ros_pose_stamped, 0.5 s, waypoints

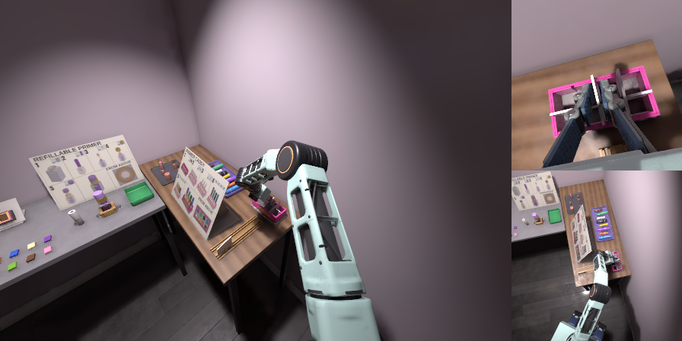R 704 -8 76, 35 -46 -81, -79 -61 1, 15. Base. Head -5 35. Camera 8 128 761, 81 -7 -58, -8 -100 0
pose: {position: {x: 0.7037, y: -0.0079, z: 0.0757}, orientation: {x: 0.855, y: -0.420, z: 0.271, w: 0.138}}
gripper: {position: 0.0154}
base: {forward: 0.0000, left: 0.0000, turn_left: 0.000}
head: {pan: -0.084, tilt: 0.614}

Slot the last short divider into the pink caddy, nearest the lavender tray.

pose: {position: {x: 0.6999, y: -0.0047, z: 0.0977}, orientation: {x: 0.855, y: -0.420, z: 0.271, w: 0.137}}
gripper: {position: 0.0200}
base: {forward: 0.0001, left: 0.0000, turn_left: 0.000}
